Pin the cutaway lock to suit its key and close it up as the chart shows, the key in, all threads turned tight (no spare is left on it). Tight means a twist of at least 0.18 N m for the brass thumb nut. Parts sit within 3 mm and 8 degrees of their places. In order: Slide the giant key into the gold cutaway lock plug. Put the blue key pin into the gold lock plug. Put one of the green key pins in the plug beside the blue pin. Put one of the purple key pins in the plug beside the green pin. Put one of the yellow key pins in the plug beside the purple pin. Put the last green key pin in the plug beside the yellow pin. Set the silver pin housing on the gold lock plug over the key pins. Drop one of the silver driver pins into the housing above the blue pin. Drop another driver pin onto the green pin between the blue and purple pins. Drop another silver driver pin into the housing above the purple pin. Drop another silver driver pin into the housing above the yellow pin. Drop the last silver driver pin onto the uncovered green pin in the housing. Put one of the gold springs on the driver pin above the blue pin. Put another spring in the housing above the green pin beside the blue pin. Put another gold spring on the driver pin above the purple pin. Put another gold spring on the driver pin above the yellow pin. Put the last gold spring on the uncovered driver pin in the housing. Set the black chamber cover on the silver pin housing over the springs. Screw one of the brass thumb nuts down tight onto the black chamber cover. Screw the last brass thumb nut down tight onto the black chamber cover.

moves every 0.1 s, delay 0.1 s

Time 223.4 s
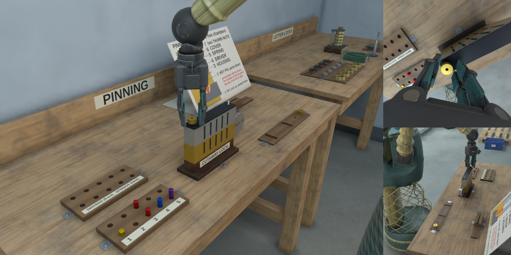C527 R497597452501600500598500518032e587469415

R500499500500478500500
hold
R500500499
R500500499500500500500
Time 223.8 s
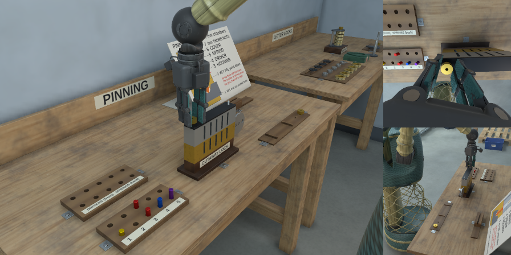C527 R497597452500600500585499553030e587469415

hold
hold
R500500500500523500484e485495477
R500500499500547500500
R499499498501554500500
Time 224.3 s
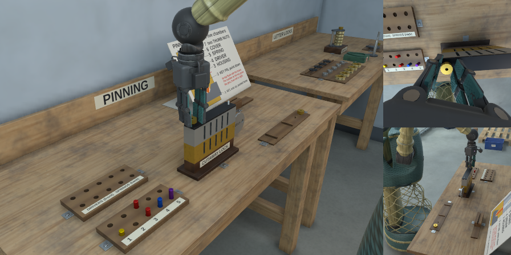C527 R497597452500600500591500541025e585468411

R500499499501555500500e465498449
R500499500501555500500
R500499500501555499492e462505450
R500499500501554499500
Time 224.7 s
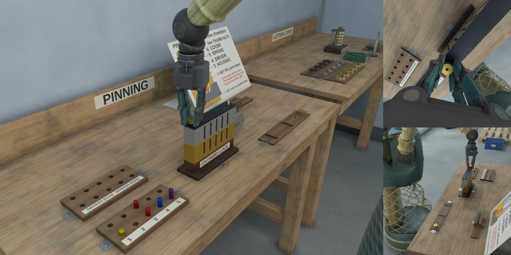C527 R497598452500600499592500460021e571467391

R500499500501554499500e461512452
R500499500501550499500
R499499500502547499500
R499499500502545499500e479510476
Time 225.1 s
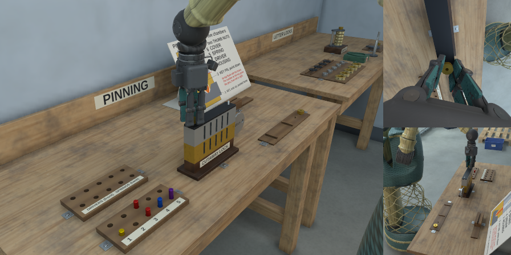C527 R497598452500600499534499406021e555472372

R499499500501545499500e491505489
R500499500501545500500e498501496
R500499500501545500500e501499500
R499499500501545500500e502499501
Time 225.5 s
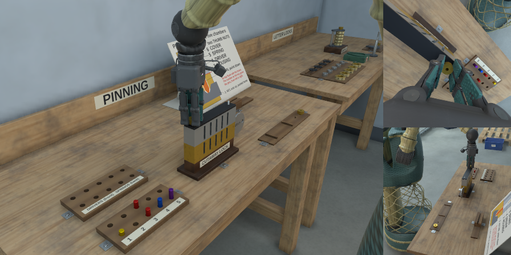C527 R497598452501600500465500406021e550475365

R499498500501545500500e502499501
R499498500501546500500e501500499
R499498500501546500500e499501497
R499498500501545500500e501499499
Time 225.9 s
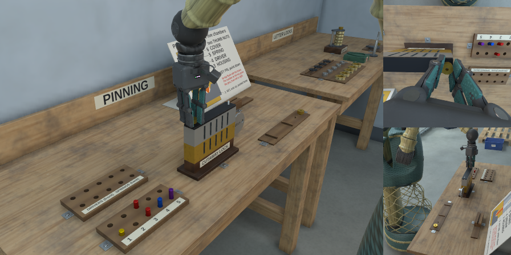C527 R497598452501600500413500451021e550475366

R499498500501545500500e501499499
R499498500501545500500e498501496
R499498500501545500500e501499499
R499498500501545500500e501499499
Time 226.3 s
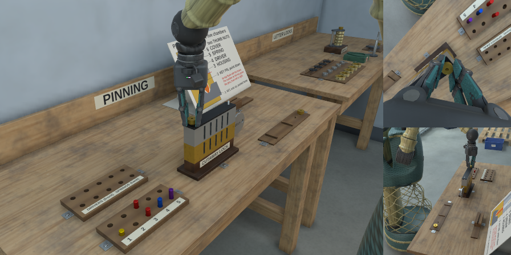C527 R497598452501600500402501518021e550475365

R500498500501545501500e503498501
R499498500501546500500e502499500
R499498500501545500500e499501497
R499498500501542500510e502499500
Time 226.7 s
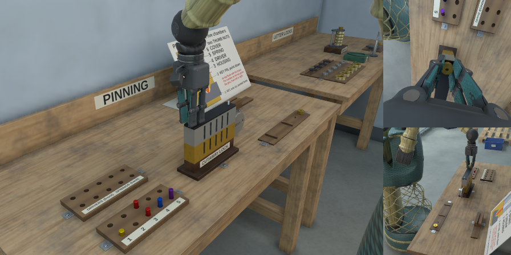C527 R497598452501600500436501577021e550475366

R500498500501511500504e516492515
R501499500500471500511
R501500500499450501500
R500500500499446500500
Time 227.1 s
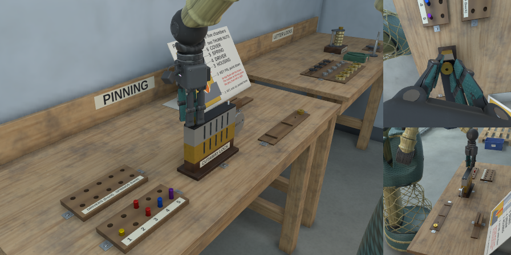C527 R497597452501600500447500585025e556472372

R500500499500445500500
R500500499499445500500e538493548
R500499500499446500500
R500500501499446500500
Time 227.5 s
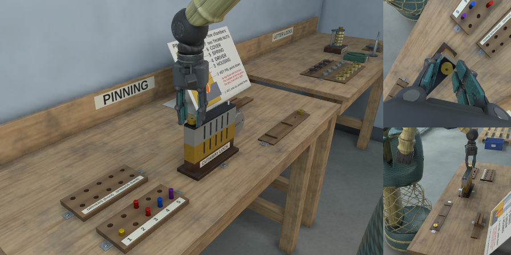C527 R497597451501600500401501517035e572467392

R500500499499447500500e533504549
R500499499500448500500
R500499500500449500500e517505526
R500500500499450500500e504502508
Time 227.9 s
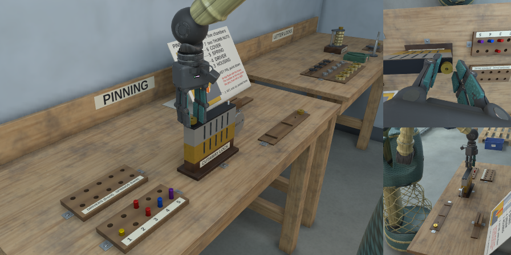C527 R497597452500600500415500448035e586469413

R499500498499450500500e500500500
R500500499500451500500e499500499
R501500500500451500500e499500499
R500500500499450499500e499500500
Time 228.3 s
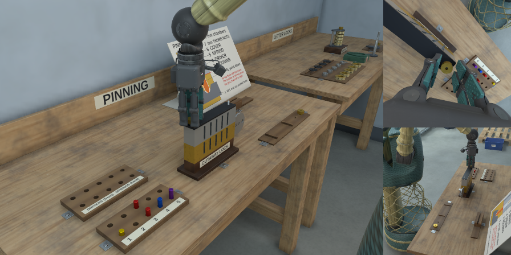C527 R497597452500600500484500401035e587469415

R500500499499450499500e499500500
R500500500500451500500e500500499
R500499500500451501500e501500499
R500499499499450500500e500500499
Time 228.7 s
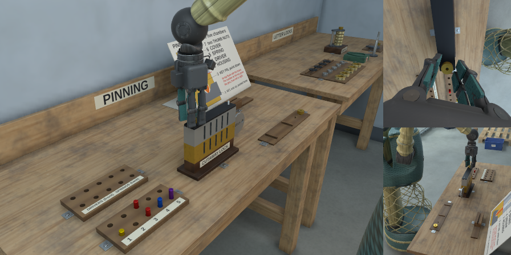C527 R497597452501600500557500418035e587469415

R500500499499450500500e499500500
R500500500500451500500e500500500
R500500500500451500500e500500500
R500500500500451500494e500500500
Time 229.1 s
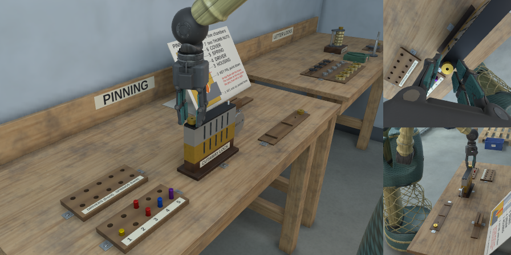C527 R497597452500600500598500480035e587469415

R500500500499450500500e500500499
R500499499499458500500e500500499
R500499499500478500500
R500500500500494500500
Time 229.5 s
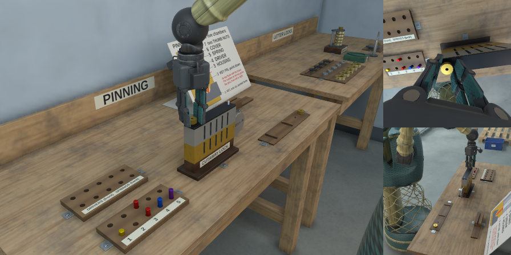C527 R497597452500600500587500549029e587469415

R500500500500499500500
hold
hold
hold
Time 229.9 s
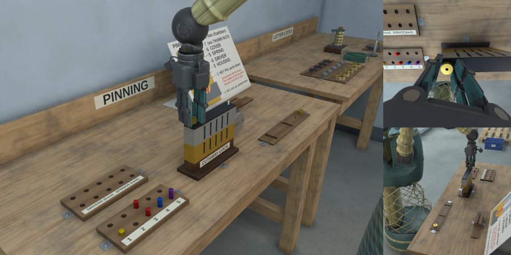C527 R497597452500600500584500554029e587469415

hold
R500500500500523500485e485495477
R500500499501547500500
R499499498501554499500
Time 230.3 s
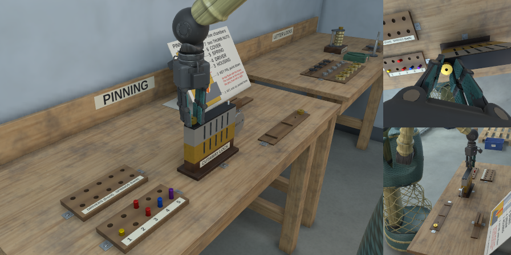C527 R497598452500600499595500532022e585468411

R500499499501555500500e466498451
R500499500501555500500
R500499500501555500492e462505450
R500499500501554500500
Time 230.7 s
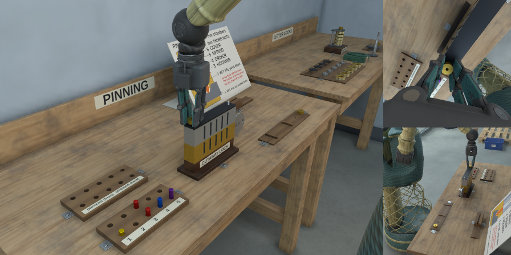C527 R497598452500600499587500451021e571467391

R500499500501554499500
R500499500501551499500e462515456
R499498500502547499500
R499498500502545499500e479511476
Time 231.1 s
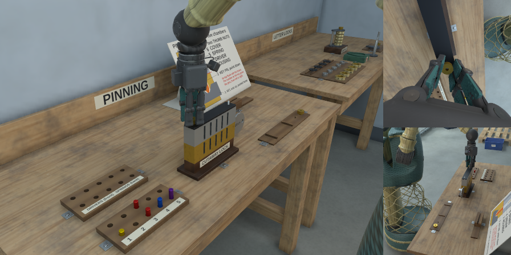C527 R497598452500600499525499403021e555472372

R499498500501545499500e493504491
R500498500501545500500e499501498
R500498500501545500500e501499500
R499498500501545500500e502499501
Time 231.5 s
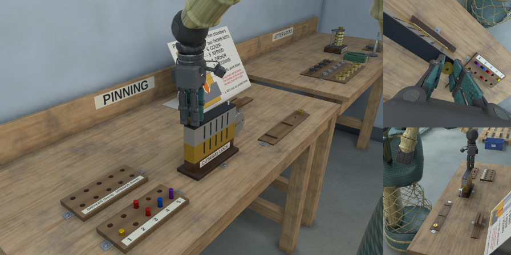C527 R497598452501600500457500410021e550475365

R499498500501545500500e502499501
R499498500501545500500e501499500
R499498500501545500500e499500498
R499498500501546500500e502500500
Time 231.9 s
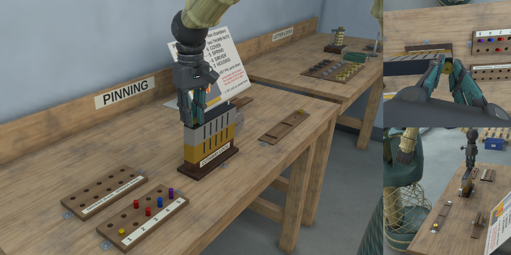C527 R497598452501600500409501458021e550475366

R499498500501546500500e501500499
R500498500501545501500e498501496
R499498500501545500500e501499500
R499498500501545500500e502499500
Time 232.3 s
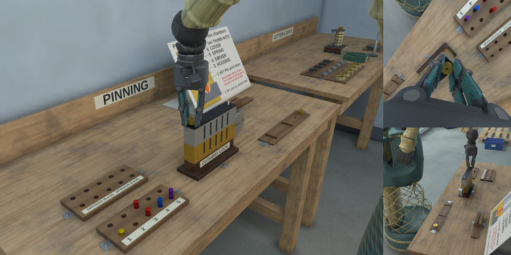C527 R497598452501600500404501526021e549475365

R499498500501545501500e504498502
R499498500501545500500e502499501
R500498500501545500500e499501497
R500498500501543501510e502499500
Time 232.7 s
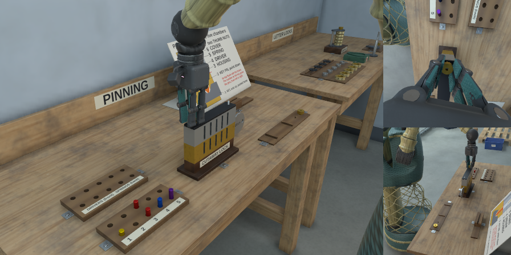C527 R497598452501600500443501582021e550475366

R500498500500511500504e516491515
R500499500500471500512
R501500501500450500500
R500500499499445500500e539487545
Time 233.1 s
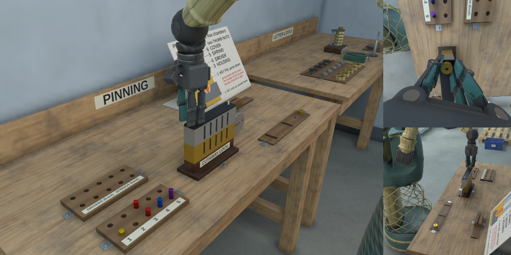C527 R497597452501600500439500579032e556472372

R500499499499445500500
R500500500499446500500
R500500500499446500500
R500500500500446500500e536500550
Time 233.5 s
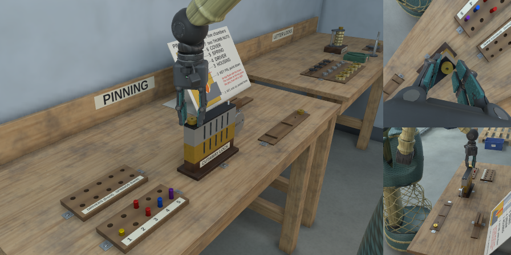C527 R497597452501600500400501507035e572467392

R500499500500447500500
R500500500499448500500e528506543
R500500499499449500500e516505525
R500500499499450500500e506502508
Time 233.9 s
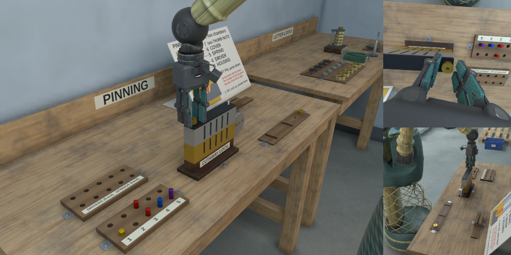C527 R497597452500600500427500432035e585469413

R500499499499451500500e500500501
R500500499500451500500e499500500
R500500500500451500500e499500499
R500500500500450500500e500500499
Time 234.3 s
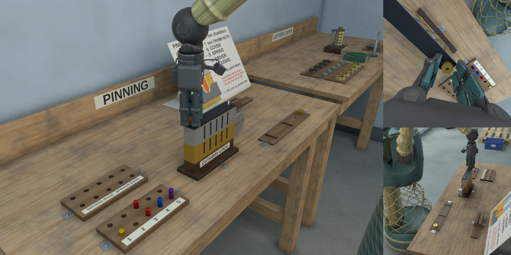C527 R497597452500600500494500400035e587469415

R500499499500450500500e500500500
R500500499499451499500e499500500
R500500500499451499494e499500499
R500500500500450500500e500500499
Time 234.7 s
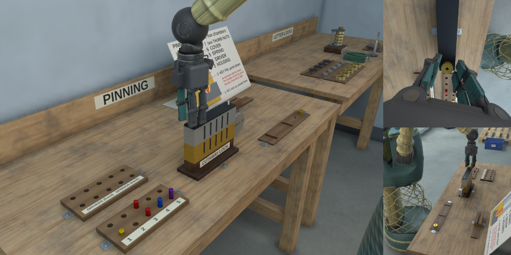C527 R497597452501600500564499423035e587469415

R500499499500451500500e501499499
R500499499499465500500e500500500
R500500500499486500500
hold
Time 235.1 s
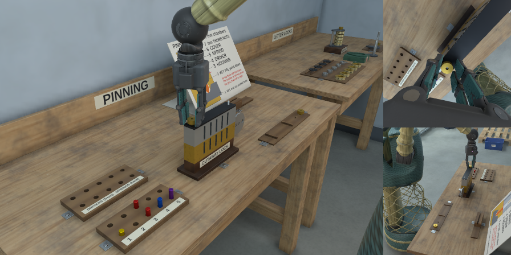C527 R497597452501600500596499473029e587469415

hold
R500500499501523500485
R500500500501547500500
R499499498501554500500e467494450
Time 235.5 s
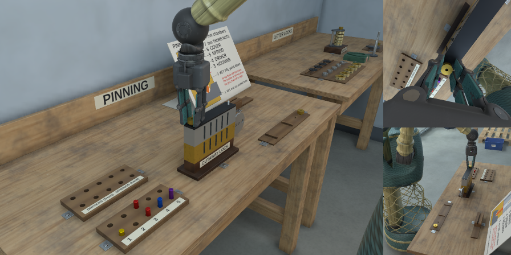C527 R497598452500600500587500451022e585469411

R500499500501555500500
R500499500501555500500
R500499500501555500492e463505450
R500499500501554499500
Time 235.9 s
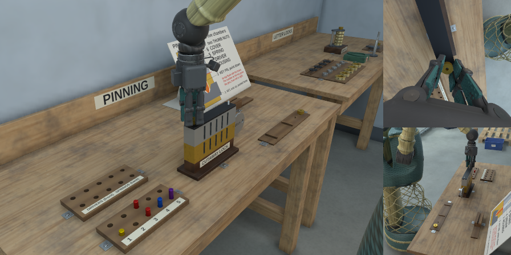C527 R497598452500600499521499402021e571467391

R500499500501553499500
R500499500502551499500
R500498500502547499500
R499498500501545499500e479511475
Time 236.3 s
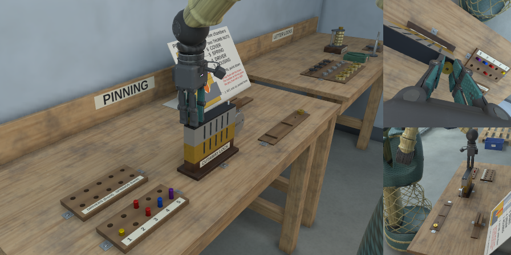C527 R497598452500600499445499417021e555472372

R499498500501545500500e491505489
R500498500501545500500e497501496
R500498500501545500500e501499500
R499498500501546500500e502499501
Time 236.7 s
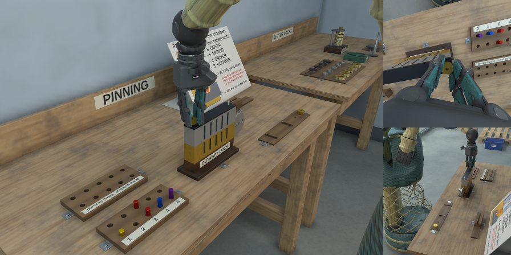C527 R497598452500600500404500471021e550475365

R499498500501546500500e502499501
R499498500501545500500e501500500
R499499500500539500500e498502497
R500500500500498500500e500500500
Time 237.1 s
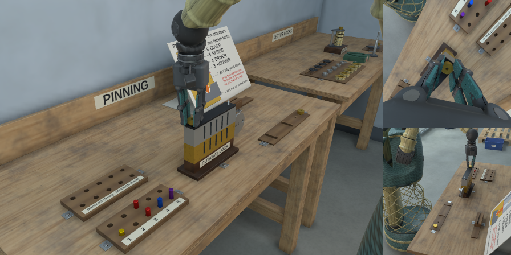C527 R497597452500600500405500531022e550475365

hold
hold
hold
hold
R500500500500504500490
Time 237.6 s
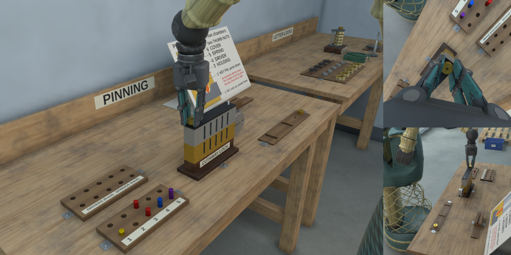C527 R497597452500600500405500530021e550475365

R500500500500509500500e501500501
R500500500500512500500e504497505
R500500500500511500500
R500500500500496500500e498501498
